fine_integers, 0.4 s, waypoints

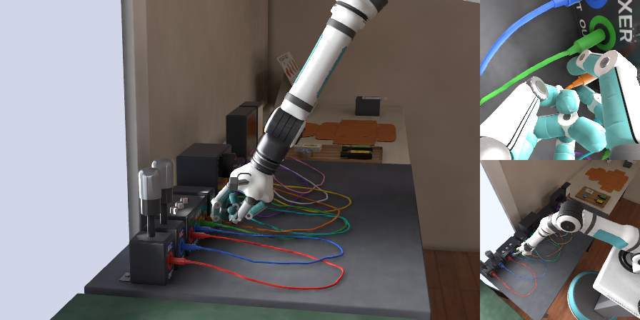R 725 187 29, 47 -1 -88, 25 -96 15, 23, tips 0 14 125, 26 -10 146, 15 22 145, 15 -11 103, 22 8 79. Base. Camera 407 1730 519, 18 -96 -21, -98 -19 0
72541,18730,2853,29377,4313,7381,2315,0,1394,12456,2616,-980,14600,1477,2170,14525,1513,-1071,10265,2190,797,7949,0,0,0

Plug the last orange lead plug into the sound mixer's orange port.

72467,18669,2829,29414,4310,7344,3000,0,2778,10093,1553,-509,14737,974,1394,14719,1194,-1668,9368,1982,582,9395,-3,0,0
